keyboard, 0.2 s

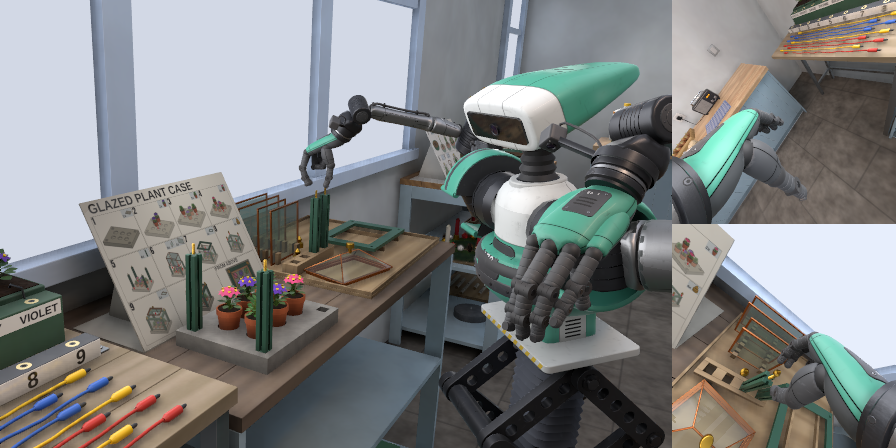R -35 321 1590, 0 100 0, -90 0 44, 36, tips 15 21 125, 23 72 126, 6 72 126, -10 40 66, -22 39 60. L 239 248 600, 0 100 -1, 81 0 59, 96, tips 15 12 123, 21 -106 124, 4 -106 125, -13 -107 122, -28 -104 102. Base. Camera 550, 1 26 96, 100 -5 0

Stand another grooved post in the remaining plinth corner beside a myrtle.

R> a1 f4 x1
